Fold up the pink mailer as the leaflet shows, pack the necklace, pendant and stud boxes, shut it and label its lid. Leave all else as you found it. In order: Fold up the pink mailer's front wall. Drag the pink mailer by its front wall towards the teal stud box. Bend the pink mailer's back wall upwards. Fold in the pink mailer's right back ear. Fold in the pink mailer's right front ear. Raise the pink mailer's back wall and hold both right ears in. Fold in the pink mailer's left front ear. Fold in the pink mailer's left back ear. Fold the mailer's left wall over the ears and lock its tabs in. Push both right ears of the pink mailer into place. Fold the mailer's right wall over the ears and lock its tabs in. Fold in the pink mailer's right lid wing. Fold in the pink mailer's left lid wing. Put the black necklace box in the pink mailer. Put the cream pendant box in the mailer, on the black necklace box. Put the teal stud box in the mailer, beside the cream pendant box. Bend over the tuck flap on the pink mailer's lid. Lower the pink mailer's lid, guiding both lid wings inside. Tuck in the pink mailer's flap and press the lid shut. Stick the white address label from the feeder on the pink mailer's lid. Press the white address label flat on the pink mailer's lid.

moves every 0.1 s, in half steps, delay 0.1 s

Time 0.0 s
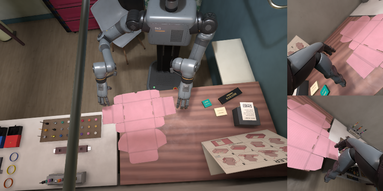C569 R411739340500600501487501401096t517487622i529606624m506607625r482607621e401722447 L530724327500600499513501599096t517513622i529394623m506393625r482393621e559747397

hold
B496500500
B487500500
B475500500
B463500500
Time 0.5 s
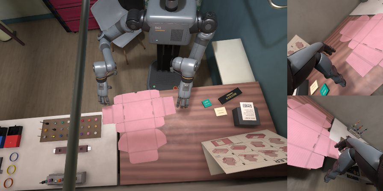C569 R411739344500600501487501401096t517487622i529606623m506607625r482607621e402722452 L531724332500600500513500599096t517513622i529394623m506393625r482393621e560747403

B452500499
B444500499
B440500499
B438500500
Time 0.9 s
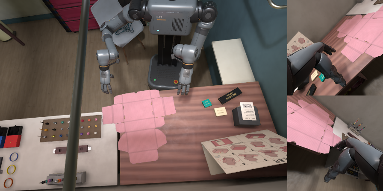C569 R414739369500600501486501401096t517487622i529606623m506607625r482607621e405722476 L534724356500600499513501599096t517513622i529394623m506393625r482393621e563747426

B438500500
B441500500
B447500500
B456500500
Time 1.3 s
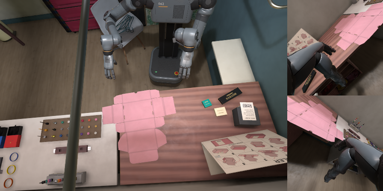C569 R418738392500600501486501401096t517487622i529606623m506607625r482607621e408722496 L537724380500600499513501599096t517513622i529394623m506393625r482393621e566747446

B466500500
B477500500
B489500500
B498500495
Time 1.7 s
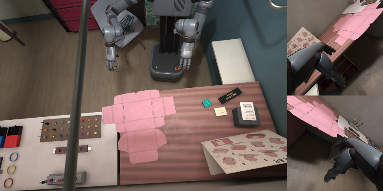C569 R419738406500600501486500401096t517487622i529606623m506607625r482607621e410722512 L539724393500600499513501599096t517513622i529394623m506393625r482393621e568747462

B501500485
B501500472
R497500504 B500500459
R497498506 L497496504 B499500449
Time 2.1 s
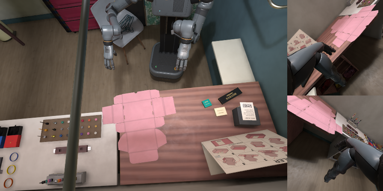C569 R411739414500600501479501402096t517487622i529606623m506607625r482607621e410722521 L530724392500600499520501598096t517513622i529394623m506393625r482393621e564747459

L496498502 B499500441
B500500434
R500500500 B501500428
B500500425
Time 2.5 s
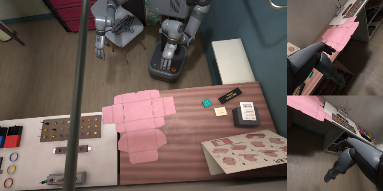C569 R395739435500600501463501407096t517487622i529606623m506607625r482607621e412722538 L508724394500600499537501593096t517513622i529394623m506393625r482393621e555747455

B500500424
B500500424
L500500500 B500500427
B500500432
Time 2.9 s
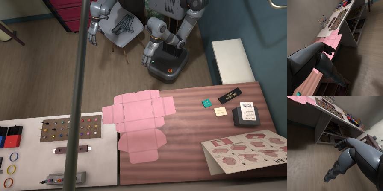C569 R378739473500600501440501420096t517487622i529606623m506607625r482607621e422722571 L476724404500600499559501581096t517513622i529394623m506393625r482393621e536747450

B500500439
B500500448
B500500458
B500500469
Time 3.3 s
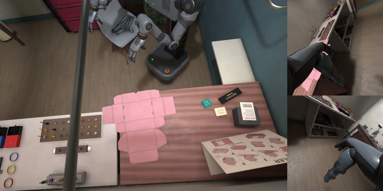C569 R372739498500600501428501431096t517487622i529606623m506607625r482607621e432722588 L458724414500600499572501570096t517513622i529394623m506393625r482393621e524747450

R501500496 L504500498 B500500481
B501500492
B507500499
B517500501
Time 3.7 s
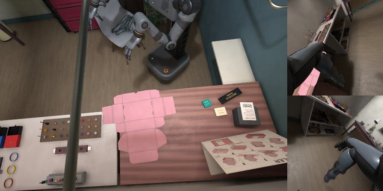C569 R372739504500600501425501434096t517487622i529606623m506607625r482607621e434722591 L454724416500600499574501567096t517513622i529394623m506393625r482393621e522747450

L498502496 B530500502
B542500501
R495504495 B552500501
B558500501
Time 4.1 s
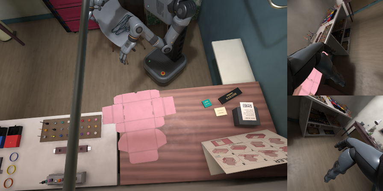C569 R358739491500600501425501433096t517487622i529606623m506607625r482607621e421722579 L441724404500600499574501567096t517513622i529394623m506393625r482393621e508747438

B561500501
B561500500
B560500500
B556500500
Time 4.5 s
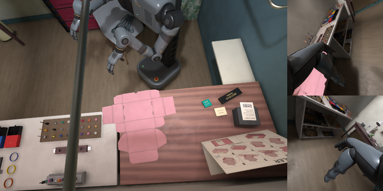C569 R340739475500600501426501433096t517487622i529606623m506607625r482607621e405722565 L424724388500600499574501567096t517513622i529394623m506393625r482393621e493747425

B549500500
B539500500
B528500500
B515500500
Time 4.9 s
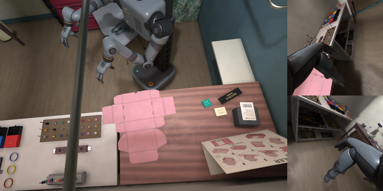C569 R324739460501600501426501433096t517487622i529606623m506607625r482607621e387722548 L408724373500600499574500567096t517513622i529394623m506393625r482393621e475747408

B505500502
B500500508
B501500517
B503500527
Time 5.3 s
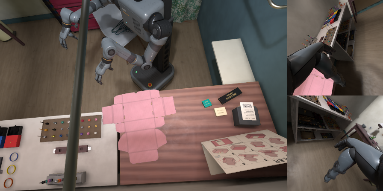C569 R324739458500600501427501432096t517487622i529606623m506607625r482607621e385722547 L409724372500600499573501568096t517513622i529394623m506393625r482393621e474747407

R497502494 B505500536
L501502496 B506500544
R502498498 B507500552
B508500558
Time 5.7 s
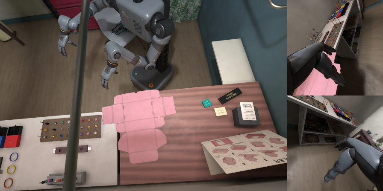C569 R325739437500600501435501424096t517487622i529606623m506607625r482607621e377722535 L420724362500600499565501576096t517513622i529394623m506393625r482393621e480747406

B509501564
B509501570
R500500498 B510501574
L502500500 B510501577
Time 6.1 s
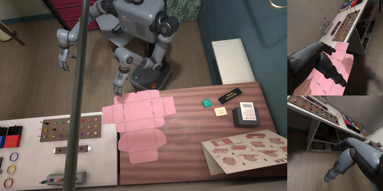C569 R334739404500600501451501413096t517487622i529606623m506607625r482607621e365722511 L441724349500600499548501588096t517513622i529394623m506393625r482393621e491747404

B511501579
R502500500 L502500500 B511501581
B511501581
B510501580
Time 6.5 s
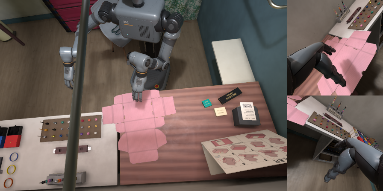C569 R355739363500600501477501403096t517487622i529606623m506607625r482607621e356722470 L474724339500600499522501597096t517513622i529394623m506393625r482393621e509747406

B510501577
B510501574
B510501570
B509501565
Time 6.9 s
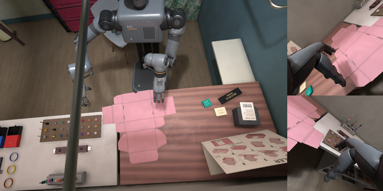C569 R379739337500600501497501400096t517487622i529606623m506607625r482607621e357722446 L499724338500600499502501600096t517513622i529394623m506393625r482393621e518747409

B508501558
B507501551
R498498502 L498498502 B506501543
B504501535
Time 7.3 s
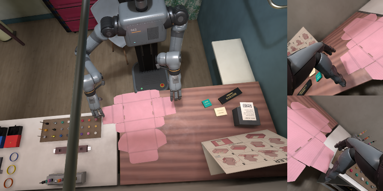C569 R402739318499600501515501401096t517487622i529606623m506607625r482607621e362722421 L521724340500600499485501599096t517513622i529394623m506393625r482393621e528747415

R498500502 B503500527
L498500500 B502500518
R498500502 B501500509
R496500500 L498500500
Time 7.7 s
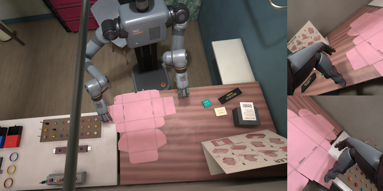C569 R413739312499600501522501402096t517487622i529606623m506607625r482607621e366722409 L529724343500600499478501597096t517513622i529394623m506393625r482393621e532747418

hold
L498498500
hold
hold
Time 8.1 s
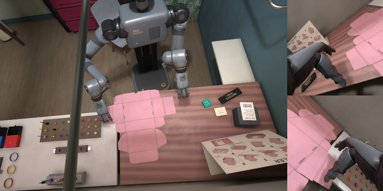C569 R412739312499600501522501402096t517487622i529606623m506607625r482607621e366722410 L529724343501600499478501597096t517513622i529394623m506393625r482393621e532747418

hold
R500494500 L500494500
R500482500e500482500 L500482500e500484500
R500468500e500466502 L500468500e500466502
R500454502e500456500 L500454502e500456500
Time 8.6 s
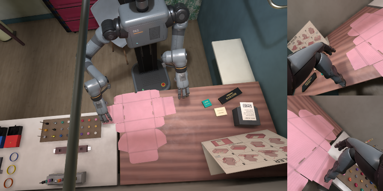C569 R412737312499600501522501402096t517487622i529606623m506607625r482607621e366720409 L529722343501600500477501597096t517513622i529394623m506393625r482393621e531746417

R500446502e500454496 L500446502e499454492
R500452500e500456498 L500452500e499456494
R500460500e500460500 L500460500e500460500
R500462500e500460500 L500462500e500460502
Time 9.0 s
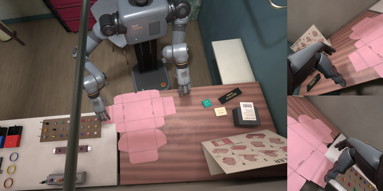C569 R412726312499600501522501402096t517487622i529606623m506607625r482607621e366711409 L529711343501600499478501597096t517513622i529394623m506393625r482393621e531736416

R500460500e500460500 L500460500e500460502
R500460500e500460500 L500460500e500460502
R500468500e500462504 L500468500e501464508
R500484500e500474504 L500484500e501476512
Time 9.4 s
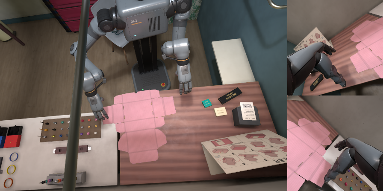C569 R412717312499600501522501402096t517487622i529606623m506607625r482607621e366702409 L529702343501600499478501597096t517513622i529394623m506393625r482393621e531727417

hold
hold
hold
hold
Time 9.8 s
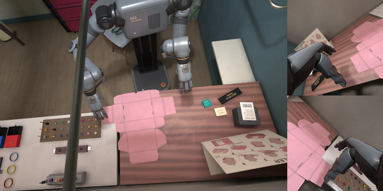C569 R412716312499600501522501402096t517487622i529606623m506607625r482607621e366698410 L529701343501600499478501597096t517513622i529394623m506393625r482393621e532724418

hold
Rt507504502i500503499m500501500
Rt537526501i501512494m500509498r500504499
Rt558557488i503527483m500525493r499513495
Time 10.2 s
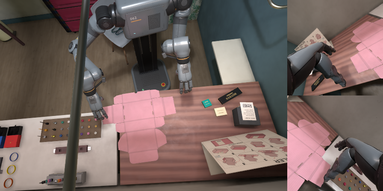C569 R412715312499600501522501402096t522490623i529608623m506608625r482607621e366698410 L529700343501600499478501597096t517513622i529394623m506393625r482393621e532724418

Rt550581467i504531476m500533487r497527485
Rt511587454i503524481m500530484r497530480
Rt483564463m500521484
Rt480531483m500509491
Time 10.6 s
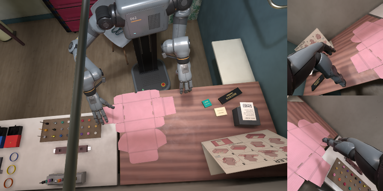C569 R412715312499600501522501402043t579582585i533638603m506645610r479637604e366698410 L529700343501600499478501597096t517513622i529394623m506393625r482393621e532724418

Ri500503497m500501499r500503497
Rt494497506i499493506m500476516r501489509
Rt491489513i498485512m500420516r505446521
Rt483483516i497476517m500396476r509405497
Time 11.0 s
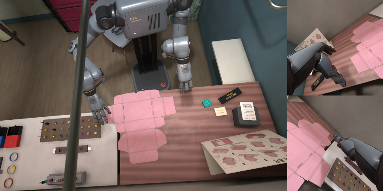C569 R412715312499600501522501402021t560598580i532636605m506635616r479634606e366698410 L529700343501600499478501597096t517513622i529394623m506393625r482393621e532724418

Rt479484512m500423446r507413454
Rt483490505i499490505m500470447r503452441
Rt491494501
Rt497495501i500499500m500500492r500500487
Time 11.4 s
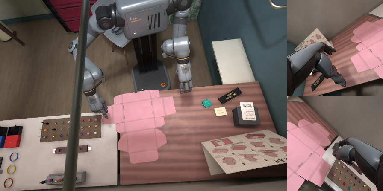C569 R412715312499600501522501402000t538581593i529610622m506540567r487537564e366698410 L529700343501600499478501597096t517513622i529394623m506393625r482393621e532724418

Rt497497500i500501499m500500497r500501496
R516516516496498499500t498498501 L494508497500510500500e511504505
R539544537487494496500 L480522488500524500500e528506513
R551560552483492494500 L474532485500534500500e538506515
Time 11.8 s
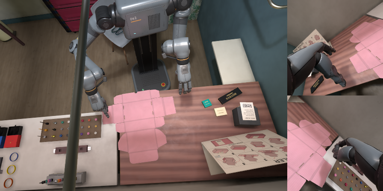C569 R414718314500600498523498403000t535577594i529607623m506540565r487538560e366699411 L527702342501600499483501599096t517513622i529394623m506393625r482393621e532724418

R555562556481492494500 L472534483498536502500e542506515
R555564554481494494500 L470534484498536502500e544502513
R555566552483494492500 L469536482500536500500e546498510
R555564552483492492500 L469536482500536500500e545496506
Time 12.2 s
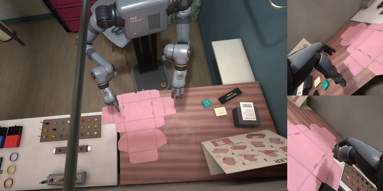C569 R426732326505599484528484405000t535577594i529607623m506540565r487538560e370708428 L521709338500600499510501599096t517513622i529394623m506393625r482393621e541725421

R555564552481492494500 L469534482498538502500e545494502
R555564552481492494500 L472534483498538502500e534492500
R555566550483492494500 L472534483498536502500e518494498
R547570538485494494500 L469534482498536502500
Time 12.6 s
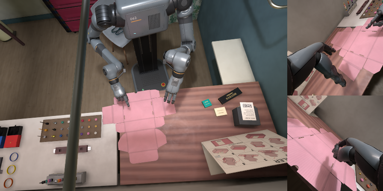C569 R439747337510595471532470410000t535577594i529607623m506540565r487538560e380714447 L514717334500600499538501593096t517513622i529394623m506393625r482393621e550723422

R535578522489494495500 L469532482498536502500
R521562509494496497500 L469534482500536502500
R506528501 L469534482500536500500
R500506500 L469532482498536500500
